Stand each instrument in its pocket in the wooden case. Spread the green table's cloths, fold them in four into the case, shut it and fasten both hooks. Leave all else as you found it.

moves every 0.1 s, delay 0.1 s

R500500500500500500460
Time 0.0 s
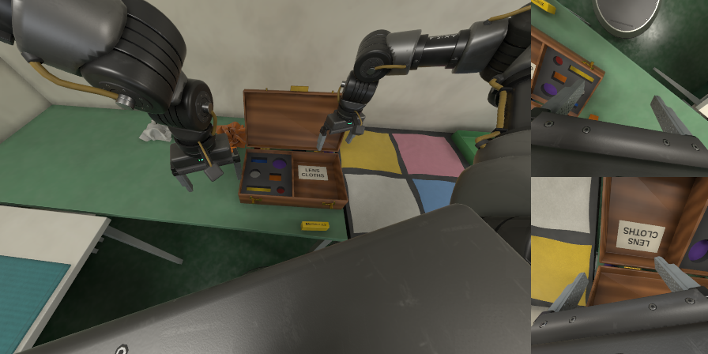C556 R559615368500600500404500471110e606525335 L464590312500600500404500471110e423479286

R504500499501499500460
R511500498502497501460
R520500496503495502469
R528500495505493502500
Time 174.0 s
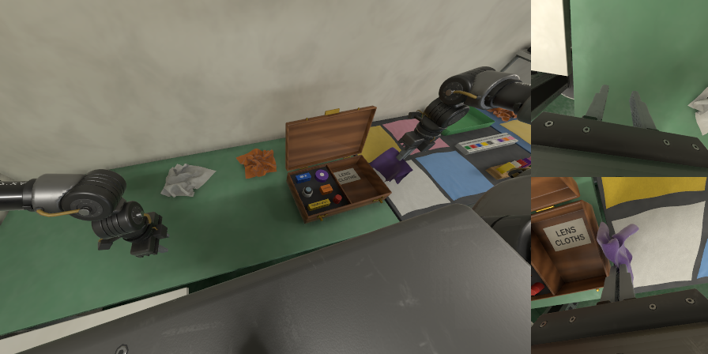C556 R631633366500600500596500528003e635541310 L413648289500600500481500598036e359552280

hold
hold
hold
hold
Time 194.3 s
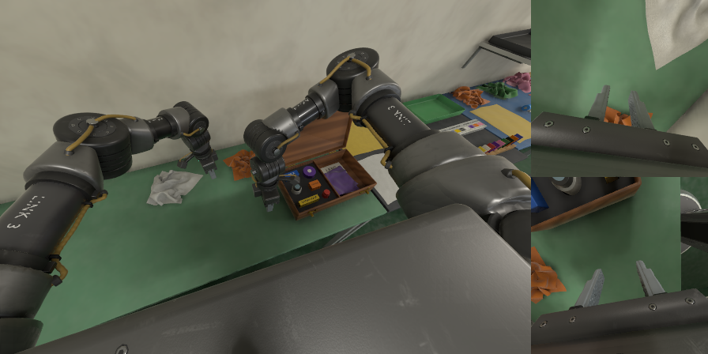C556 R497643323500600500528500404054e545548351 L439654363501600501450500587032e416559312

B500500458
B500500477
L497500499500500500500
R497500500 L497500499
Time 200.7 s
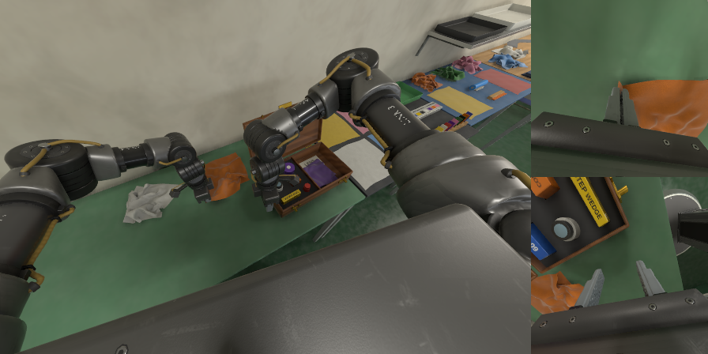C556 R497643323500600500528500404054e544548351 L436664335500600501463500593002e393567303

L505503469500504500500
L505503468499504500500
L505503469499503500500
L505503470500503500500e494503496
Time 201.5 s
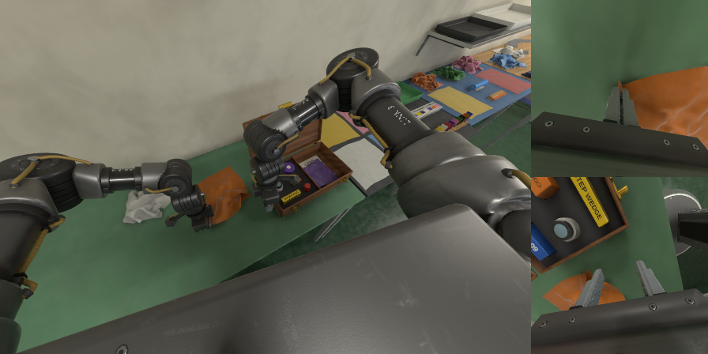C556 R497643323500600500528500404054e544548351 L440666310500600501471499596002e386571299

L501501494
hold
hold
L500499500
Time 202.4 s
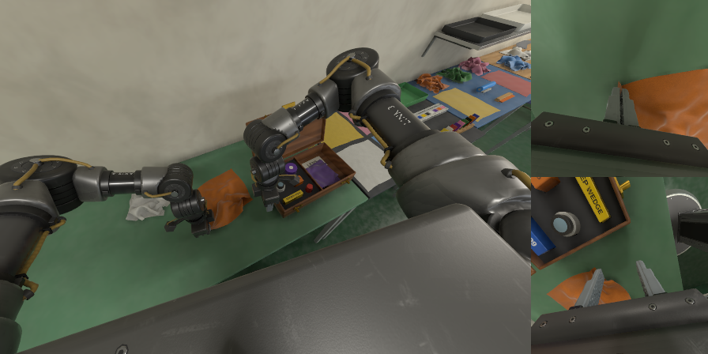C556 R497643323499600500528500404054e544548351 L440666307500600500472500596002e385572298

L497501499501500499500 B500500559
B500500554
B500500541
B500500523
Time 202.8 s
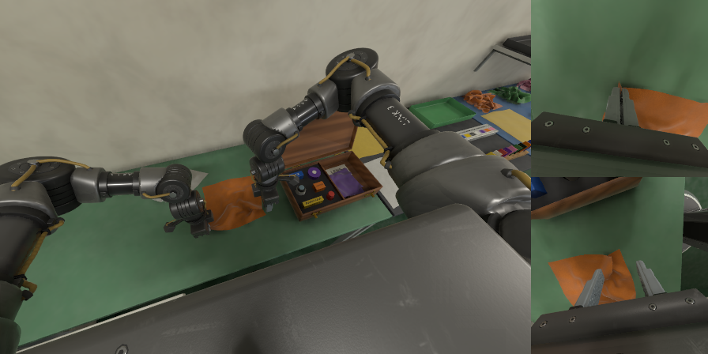C556 R497643323500600500528500404054e545548351 L440667307501600501472500596002e386572298

L503499500
R502500501 L502499501
hold
L500500500
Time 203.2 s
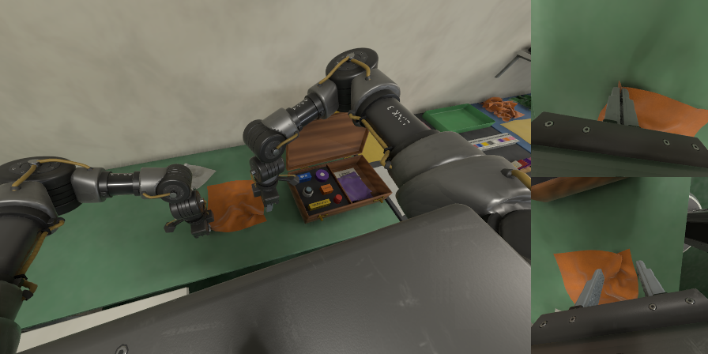C556 R497643323500600500528500404054e544548351 L440666307501600500472500596002e386572298

hold
hold
hold
R501500500
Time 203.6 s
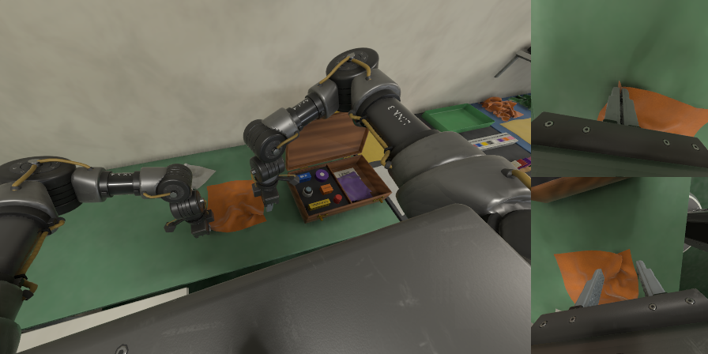C556 R497643324500600500528500404054e544548351 L440666307501600500472500596002e386572298

hold
hold
R499504498501500500460
R498510497501499500460
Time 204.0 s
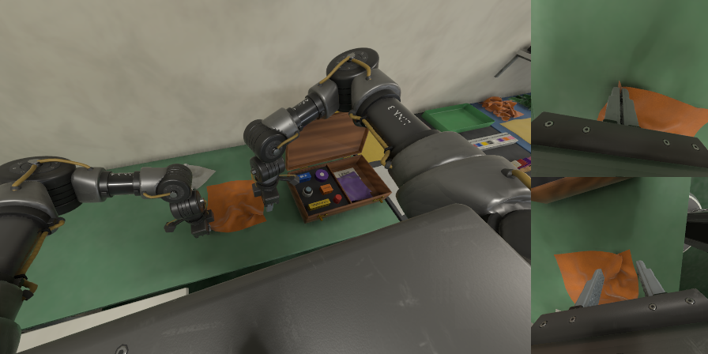C556 R497643323500600500528500404054e544548351 L440666307501600500472500596002e386572298

R497516496502498501460
R496520495503498501500
R495525493504498501469
R494529492504497501500
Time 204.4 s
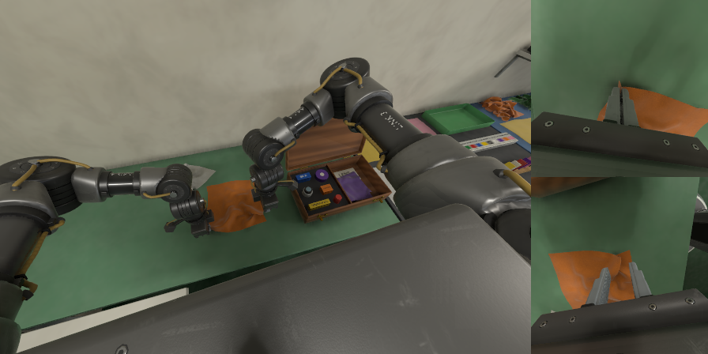C556 R496649322499600503530503405024e542553350 L440666307501600500472500596002e386572298

R494531492504497501500
R494530492504497502500
R496527495
R498524497502499501500e496518495
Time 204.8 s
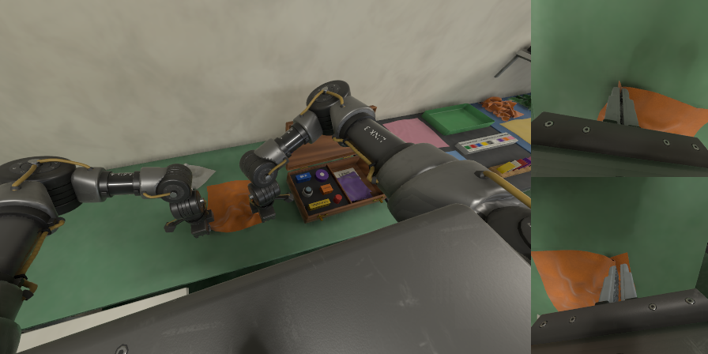C556 R493662319497600508534509406006e537565348 L440666307501600500472500596002e386572298

R500518499
R500513500
R500509500
R500507500
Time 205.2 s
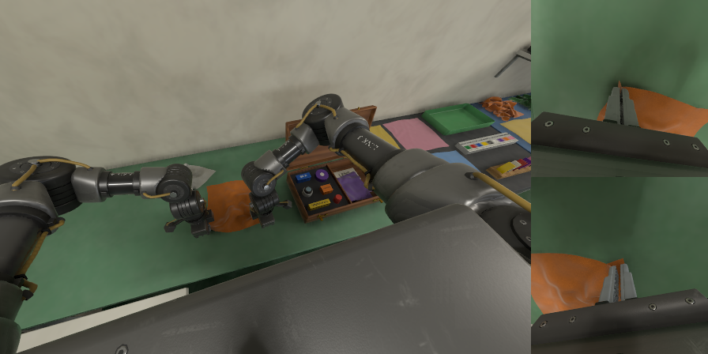C556 R493670318496599510534511407006e536571346 L440666307501600500472500596002e386572298

hold
hold
R500500500500500500497
hold
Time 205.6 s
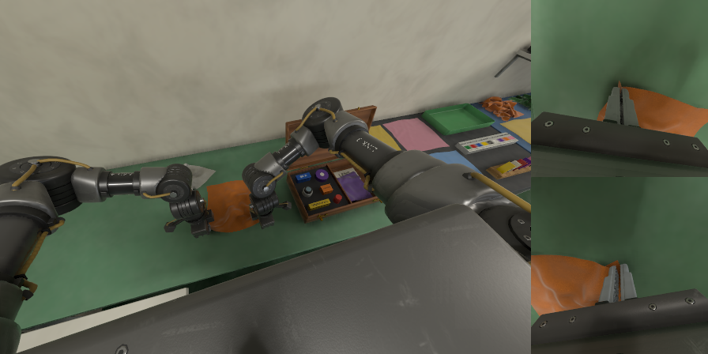C556 R493672318496599510534511407006e536572345 L440666307501600500472500596002e386572298

R501500500500500500505
hold
hold
hold
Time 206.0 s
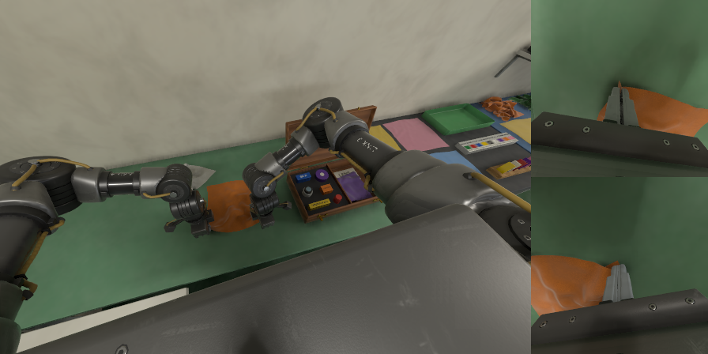C556 R493672318496599510534511407005e536572346 L440666307501600500472500596002e386572298

hold
R500493499
R500486500
R499483502497498498500
R498484505494497497500
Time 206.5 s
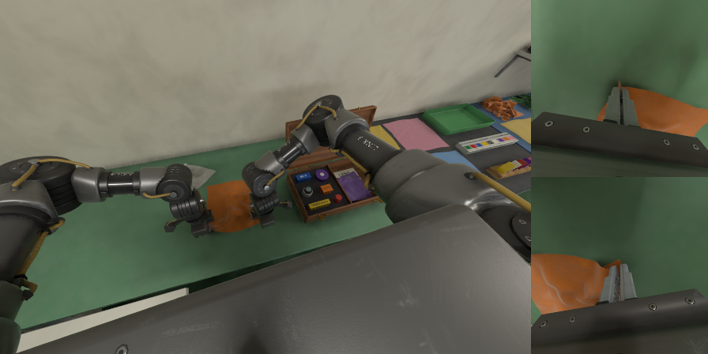C556 R493669318496599510535511407005e536570346 L440666307501600500472500596002e386572298

R497489510493496497500
R497495513494496498500
R498498508496497499500
R500499503
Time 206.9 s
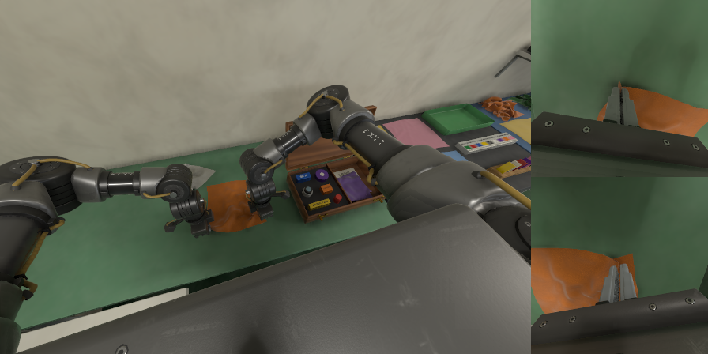C556 R492665322500600501540501408005e538565348 L440666307501600500472500596002e386572298

hold
hold
hold
R500500500500500500527
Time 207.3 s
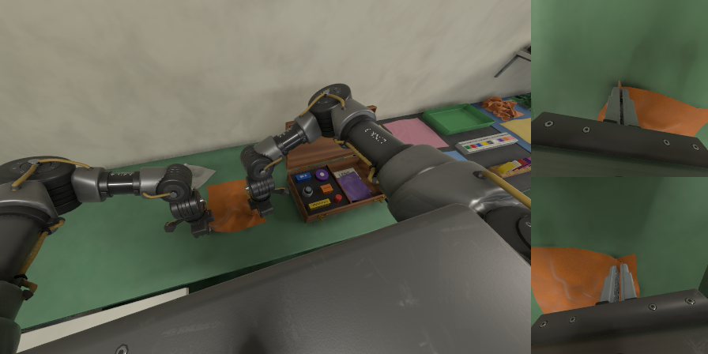C556 R492665323500600500541500409005e538565348 L440666307501600500472500596002e386572298

hold
hold
hold
hold
hold
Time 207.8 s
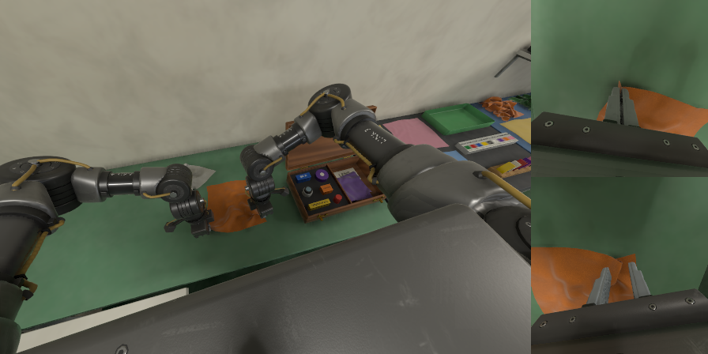C556 R492665322500600500541500409032e538565348 L440666307501600500472500596002e386572298

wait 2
R500509499500502500500
R500517499500503499500
R500518499
R500514500e497506498
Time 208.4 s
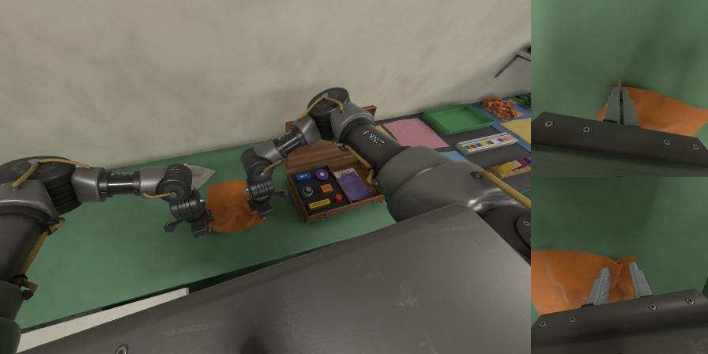C556 R492668322500600500538500408032e538568347 L440666307501600500472500596002e386572298

R500509500e498505498
R500505499e500503499
hold
hold
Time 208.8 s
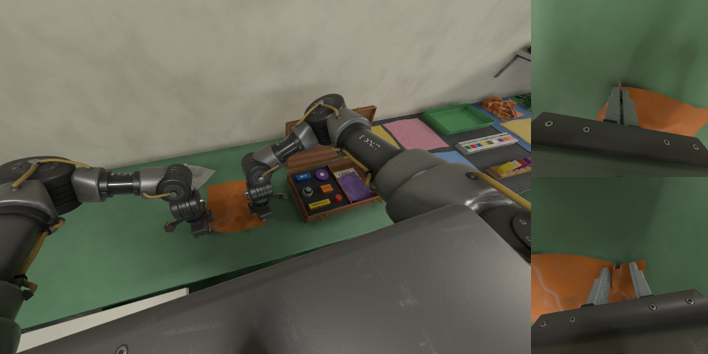C556 R492673322501600500538499408032e537571346 L440667307501600500472500596002e386572298

hold
R500501500500500500532
hold
hold
hold
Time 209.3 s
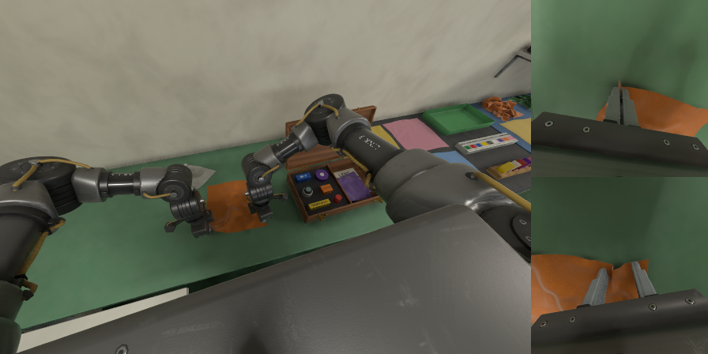C556 R492673322501600500538500408047e537571346 L440667307501600500472500596002e386572298

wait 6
R500502501
hold
hold
R500496500500501500500
R501491499500503501500
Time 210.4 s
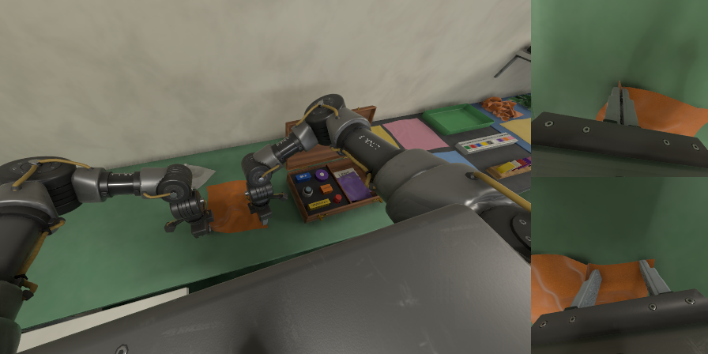C556 R492673322501600500538500408063e537571346 L440667307501600501472500596002e386572298

R502489494500505501500
R503491489500506500500
R502494491500504500500
hold
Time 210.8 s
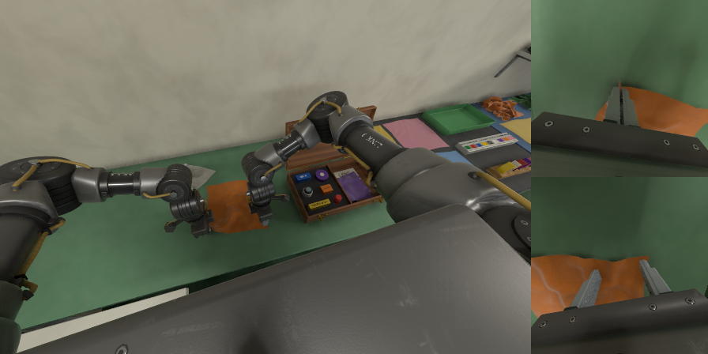C556 R492669320500600500532500405064e538569347 L440667307501600500472500596002e386572298

hold
hold
R501500496500504500468
R503501491500508500500
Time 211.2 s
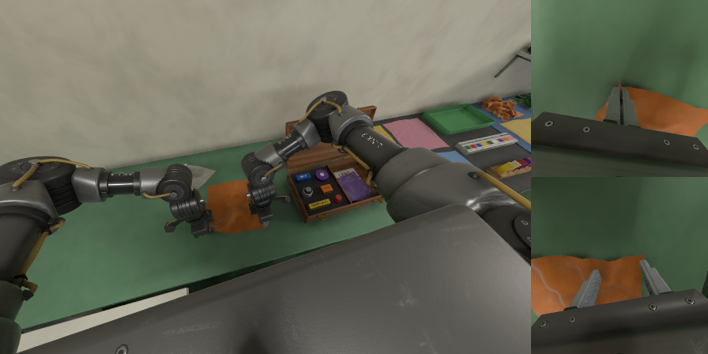C556 R493668319500600500531500405064e538569347 L440667307501600500472500596002e386572298

R504503489500510500500
R504506491500509500500
R502508495
R501508498500502499500
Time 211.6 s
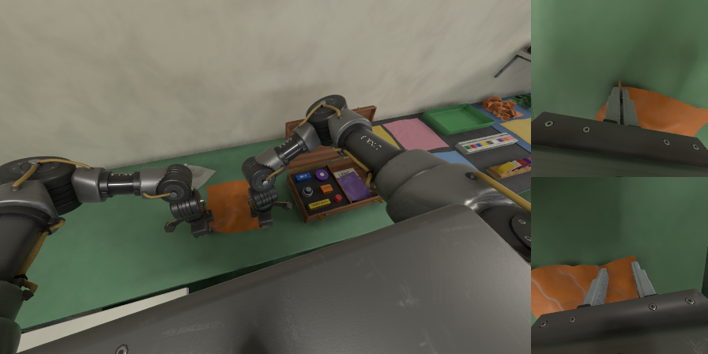C556 R494670315500600500519500402032e538572346 L440667307501600500472500596002e386572298

R500506500
R500505500500500500500
hold
hold
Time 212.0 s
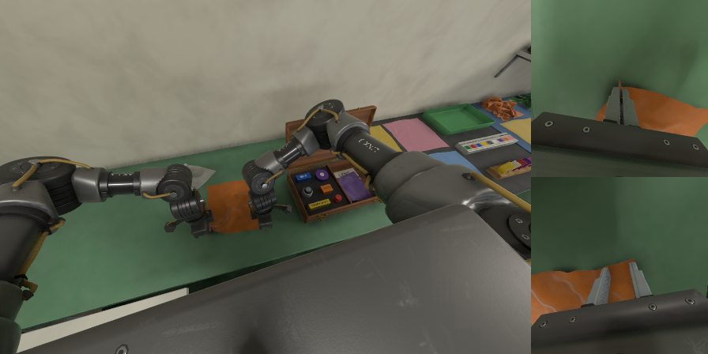C556 R494673315500600500517500401032e538574345 L440667307501600500472500596002e386572298

R500501500500500500497
R500501500
R500502500500500500497
R500502500500500500497
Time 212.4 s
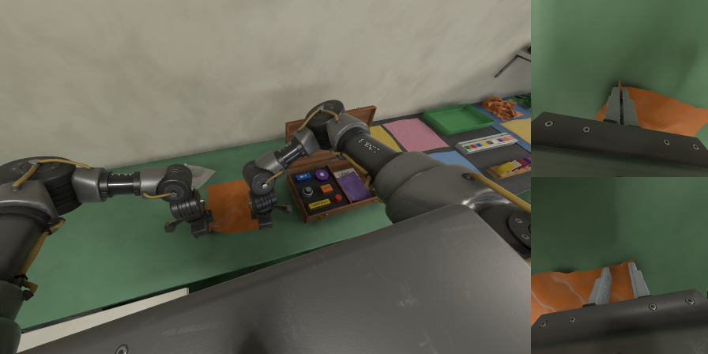C556 R494673315500600500517500402029e538574345 L440667307501600500472500596002e386572298

R500503500
R500503500500500500497
R500502500
R500502500500500500497
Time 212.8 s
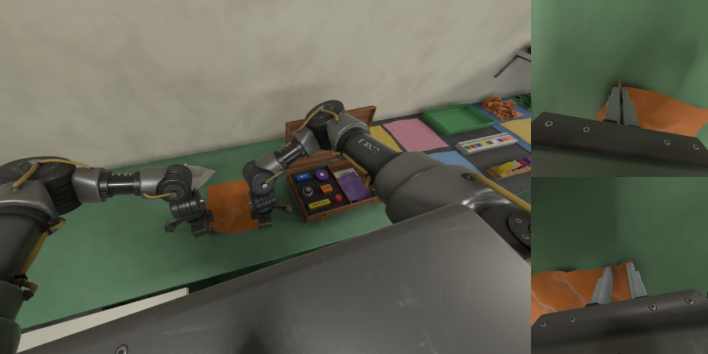C556 R494673315500600500517500402024e538574346 L440667307501600501472500596002e386572298

hold
R500503500500500500497
hold
R500502500500500500497
